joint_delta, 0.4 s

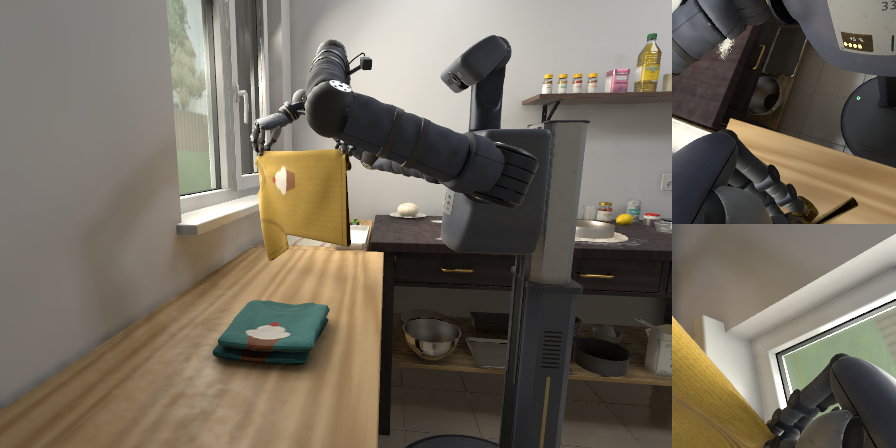R joints 96 40 -57 72 83 -76 -26, 682 -238 1227, 36 -7 -93, 61 77 18, 0, tips 15 39 125, 22 52 126, 6 49 125, -12 47 122, -27 49 109. L joints 109 14 -64 90 124 -104 -38, 377 0 1227, 19 24 -95, 59 75 30, 0, tips 14 -38 125, 22 -52 126, 2 -50 125, -13 -47 122, -28 -49 109. Torso joints 676. Base. Camera 275 966 1206, 13 -98 -17, -99 -14 0

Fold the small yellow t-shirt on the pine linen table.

R522532489559434493661500t505540478i497477488m500490495r500500500l500500500 L595525387415530442247500t506459478i497523488m503510494r500499500l500499500
